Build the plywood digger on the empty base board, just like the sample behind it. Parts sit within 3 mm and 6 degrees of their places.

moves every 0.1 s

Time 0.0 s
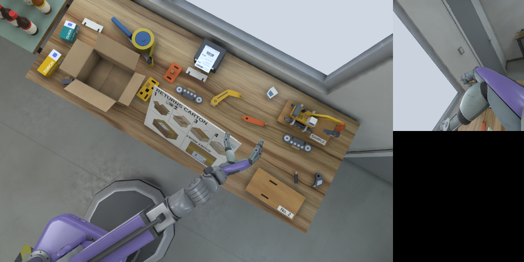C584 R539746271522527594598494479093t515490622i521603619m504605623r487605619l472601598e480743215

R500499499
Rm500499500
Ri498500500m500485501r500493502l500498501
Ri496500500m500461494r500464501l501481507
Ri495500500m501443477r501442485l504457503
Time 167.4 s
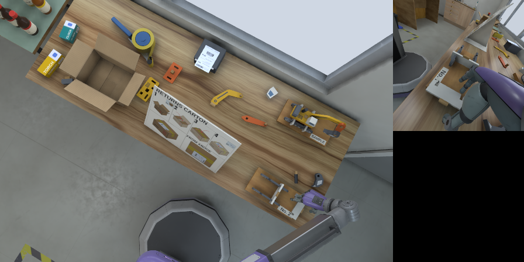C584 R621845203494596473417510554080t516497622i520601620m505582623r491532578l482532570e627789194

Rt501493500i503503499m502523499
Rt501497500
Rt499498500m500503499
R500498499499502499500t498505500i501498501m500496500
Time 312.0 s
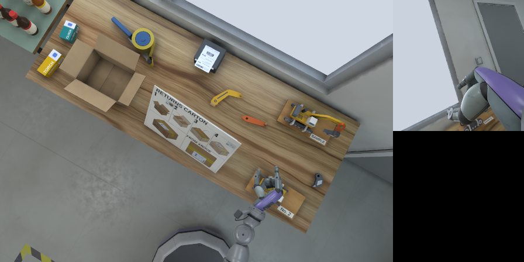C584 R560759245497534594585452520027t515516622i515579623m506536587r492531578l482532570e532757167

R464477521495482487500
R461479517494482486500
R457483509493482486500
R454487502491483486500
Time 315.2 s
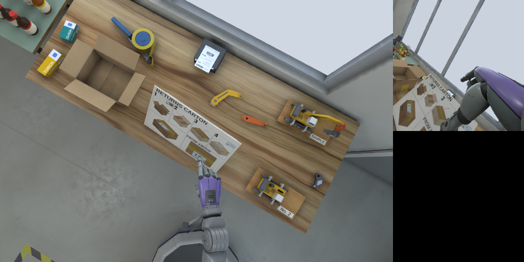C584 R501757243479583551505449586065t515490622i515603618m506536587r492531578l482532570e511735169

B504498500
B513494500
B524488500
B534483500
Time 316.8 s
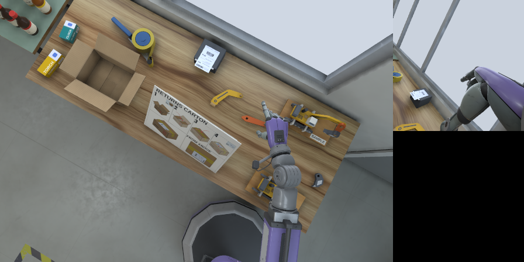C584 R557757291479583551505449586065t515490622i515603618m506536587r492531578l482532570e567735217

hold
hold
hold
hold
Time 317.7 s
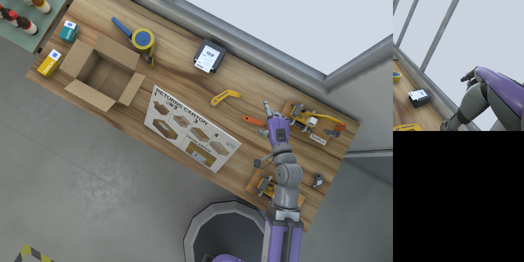C584 R557757292479583551505449586065t515490622i515603618m506536587r492531578l482532570e568735218

R501509499e500510500
R501515499e500517500
R501521499e500522500
R501526499e500527500
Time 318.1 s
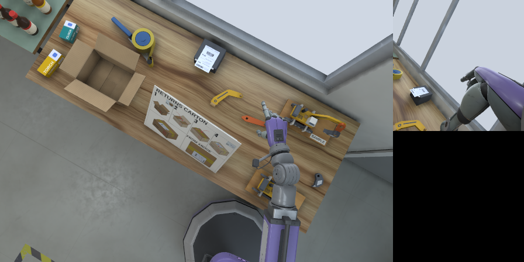C584 R557765292479583551505449586065t515490622i515603618m506536587r492531578l482532570e568741218

R501528499e500528500
R501525499e500525500
R501521499e500522500
R501520499e500521500
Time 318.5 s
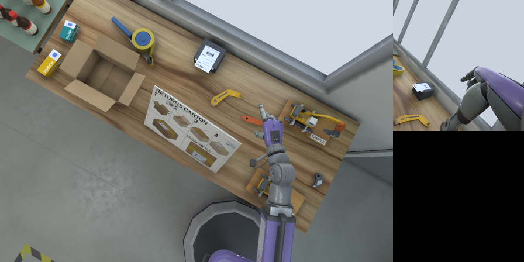C584 R557776292479583551505449586065t515490622i515603618m506536587r492531578l482532570e568752218

R501521498e500522499
R500521499e500522500
R500520499e500522500
R501521499e500522500
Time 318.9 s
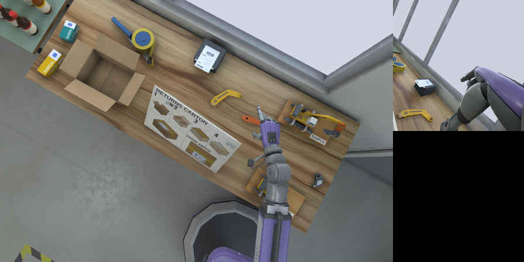C584 R557785292479583551505449586065t515490622i515603618m506536587r492531578l482532570e568761218

R501522499e500523500
R501523499e500523499
R501521499e500522500
R501520499e500522500
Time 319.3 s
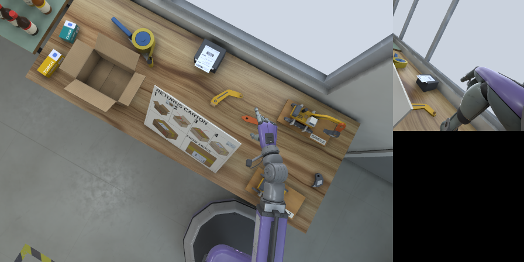C584 R557795292479583551505449586065t515490622i515603618m506536587r492531578l482532570e568771218

R501518499e499520500
R501513499e500515500
R501506499
hold
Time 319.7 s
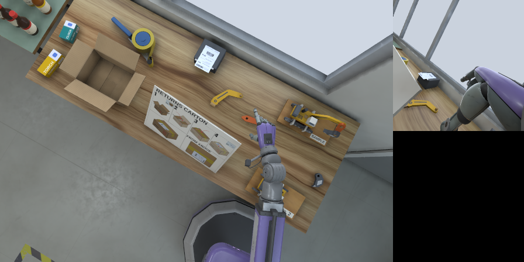C584 R557799292479583551505448586065t515490622i515603618m506536587r492531578l482532570e568777218

hold
hold
hold
R500503504498499501500t500503500i500498501
R501507510495498502500t500506500i500495502
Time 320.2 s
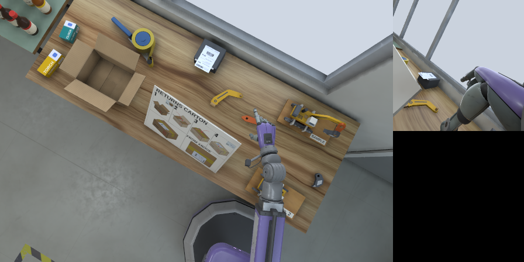C584 R557800292478584550505449586064t515490622i515603619m506536587r492531578l482532570e569777219

R504511518491496503500t500509500i500492502
R505514523488494503500t500510500i500491503
R501519528486492503500t500509499i500491501
R496524529487490502500t500510492i500491495
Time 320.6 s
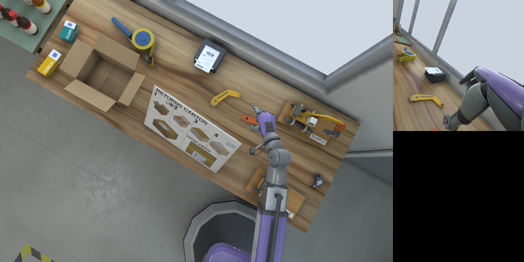C584 R558807301471589534499464593048t515502622i515592621m506536587r492531578l482532570e573776234

R490528529488489499500t500511487i499491489
R486530528489488497500t501509487i501491485
R482530527490487497500t501509491i501490489
R479531527491487497500i501496494
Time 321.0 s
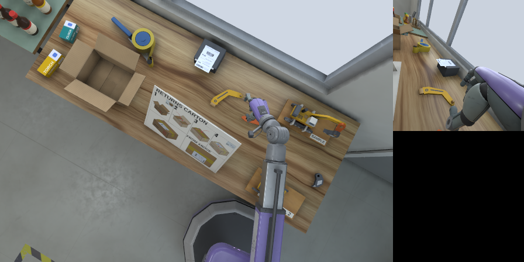C584 R552820313469594514482480596028t516515608i516580607m506536587r492531578l482532570e573781255

R478531526493487496500t501505497i501496498
R477533525493487496500t501504498i501497499
R477534525493487496500t500505499i500496499m500500499r500500499
R477534524493487496500t500501500i500499500r499500500
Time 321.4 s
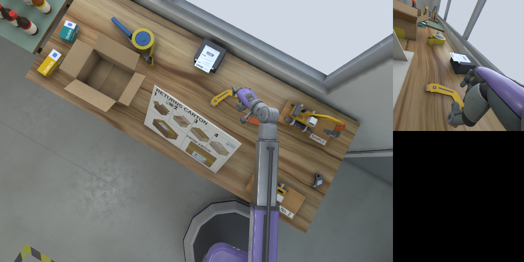C584 R542834323474596498463492593020t517521605i517575605m506536587r492531578l482532570e568789275

R478533523494488497500
R480533521494489498500t500499500
R484528516496491498500m500500501
R490520510497494499500r501500500
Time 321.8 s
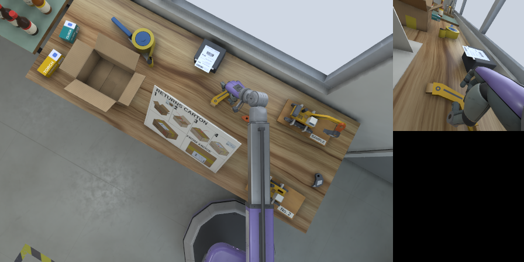C584 R534848332479597485448502586020t517521605i517575605m506536586r491531578l482532570e562799292

R495511505
R499504501499499500500
R500500499
hold
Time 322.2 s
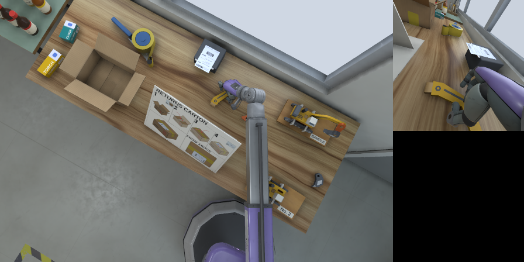C584 R532851333480596483446504584020t516521605i517575605m506536587r492531579l482532570e561801295

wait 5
R501498499
hold
hold
hold
R500499499
R500502499
R500504499
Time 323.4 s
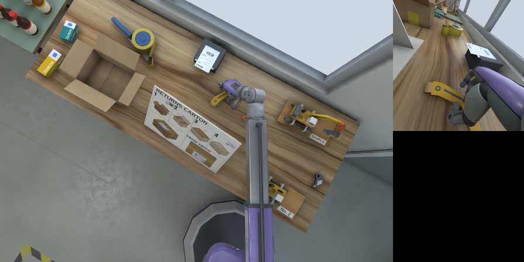C584 R532852333480596483446504584020t516521605i517575605m506536587r492531579l482532570e561802295

R501504499
R501503499
R501503499
R500503499501500500500
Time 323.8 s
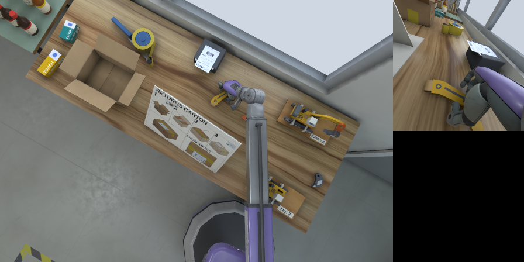C584 R533854333480596483446504584020t516521605i517575605m506536587r492531579l482532570e561804295

R500503499
R500503499
R501502500
R501502499
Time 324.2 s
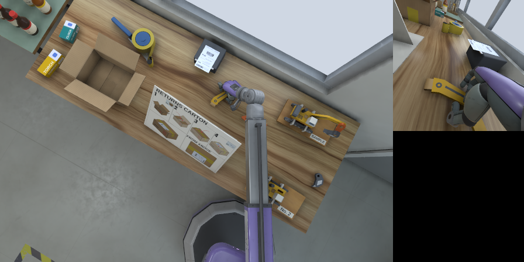C584 R533856334480597484446503584020t516521605i517575605m506536587r492531579l482532570e561805295

R500501499
R500501499
R500501499
R501501499
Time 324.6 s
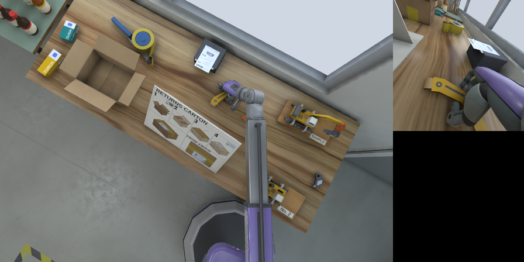C584 R532856334480597484446503584020t516521605i517575605m506536587r492531579l482532570e561806295

R501498499
Ri500499500
hold
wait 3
R500499499t500502499i500498500
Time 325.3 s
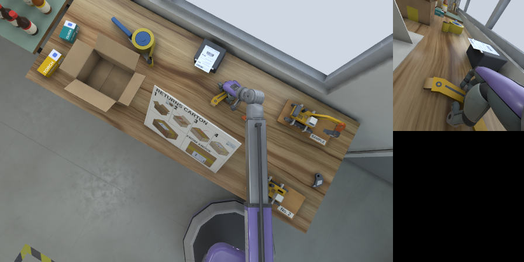C584 R533856334480597484446503584019t516521605i517574605m506536587r492531579l482532570e561806295

R500500499t501504499i501495500
Rt501504499
Rt501504499i501495500
R500500498i500495500
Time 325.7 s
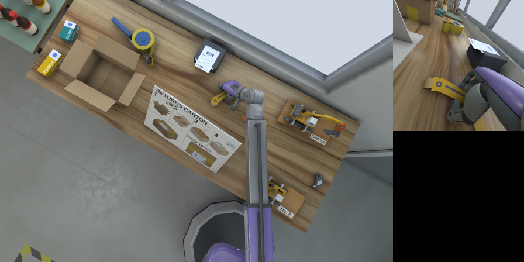C584 R533857334480597484446503584012t517526604i518569605m506536587r492531579l482532570e561806295

Rt500502500i500496500
Ri499500500
Ri500498499m500500499r500500498
Rt500502499i500496499m500498496r500499496l501499497
Rl502499496
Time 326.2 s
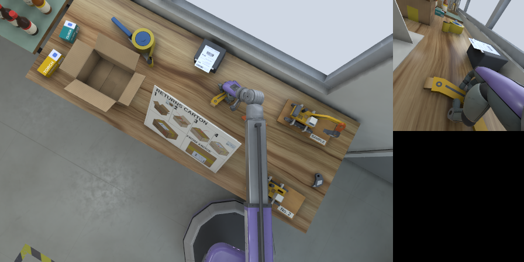C584 R532857333480597484446503584009t517527604i518567605m507535585r492531576l482532568e561806295

Rt500503499i501495499m500498496r500499496
Rt500504499m500498496r500499496l501499496
Rm500498496r500499496l501499496
R500498499m500499496r500499496l501499496
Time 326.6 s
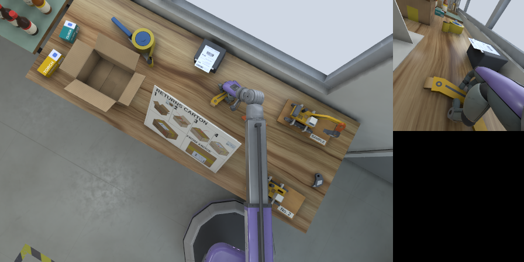C584 R532857333480597484446503584007t518527604i518567605m507533580r492530572l483530563e561806295

R500494499m500499496r500499496l501500497
R500491499t500503498m500499496r500499496
R501489499t500502499i500497499m500500498r500500497
R501487499m500501499l500501501
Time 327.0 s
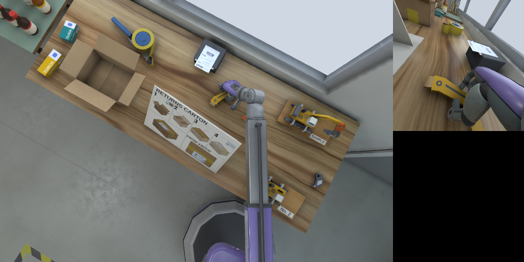C584 R533854333480597484446503584007t518527605i518566605m507532576r492529569l483530560e561804295

R501484499501500500500m500501501r499501499l500501502
R504481496504498500500r499501500l500501503
R509479491508496499500
R516478486513495499500
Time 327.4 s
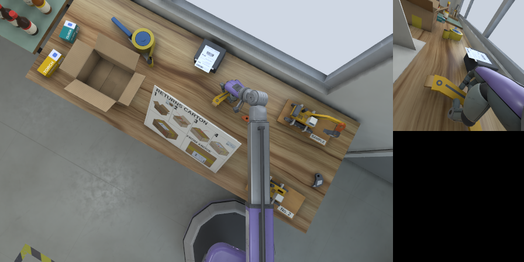C584 R535846332481598491443497582007t518527605i518566605m507533577r492530570l483531562e562799292

R522478482516496499500
R526479479517497498500t499502498m500501501r500500499
R528481477517497497500
R531482476516498496500
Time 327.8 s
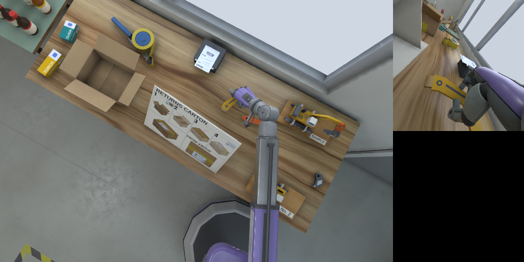C584 R546838324485598514439479576007t517528604i518567605m507533577r492530570l483531562e571795275

R533482475516499496500
R534483474515500495500
R536483472515500494500
R537484472514501494500
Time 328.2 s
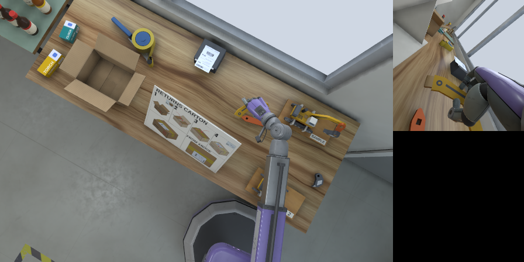C584 R561831314492593535437468570008t517528604i518567605m507534578r492530570l483531562e580793257

R538484471513502493500
R538484471511503493500
R539484470510503493500
R542485470509503493500
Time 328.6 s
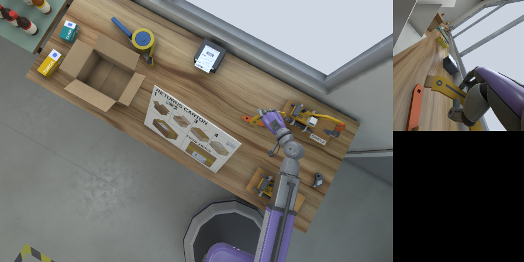C584 R577825303502586550436463567008t517528604i518567605m507534578r492530570l483531562e589791239

R542486470507503493500
R542486470506503493500
R542485470505503493500t500502498i501496498m500500499r500500498l501500500
R543485470503504493500t500503498i501495498m500499498r500499496l501500499
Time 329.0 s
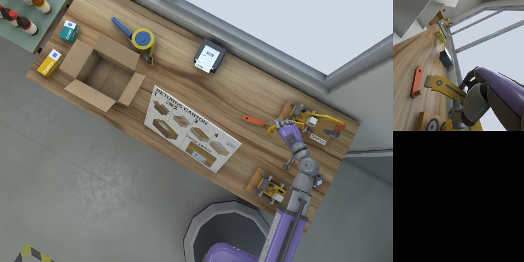C584 R595819291513581557435463567007t518528604i518567605m507534577r492530570l483531562e599789224

R543485470502504493500m500499497l501500498
R543486470501503494500t499503498m500499497r500499496
R543486470500503495500
R544486470499503495500m500500498r500500497l501500500
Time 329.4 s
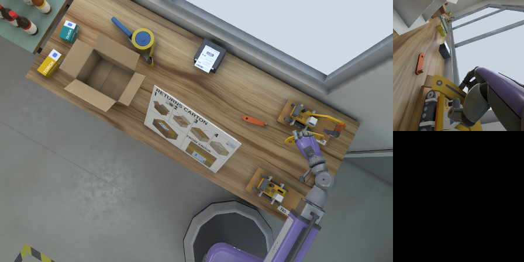C584 R613813279522579558435467569007t518528604i518566605m507532574r492529567l483531559e610784212

R544486470497503496500
R544487471496503497500
R544487471495503497500
R544486471494502497500
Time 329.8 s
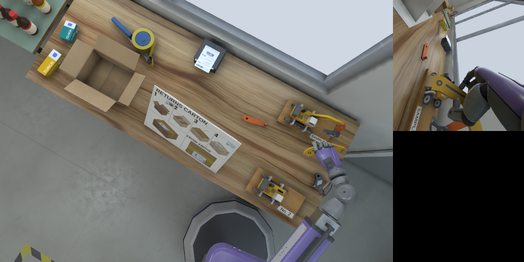C584 R632808267528580553436474573007t518528604i518566605m507533573r492529567l483531559e622778203

R544486471493502498500
R544487472493502499500
R542488473494502499500
R534489478495502498500
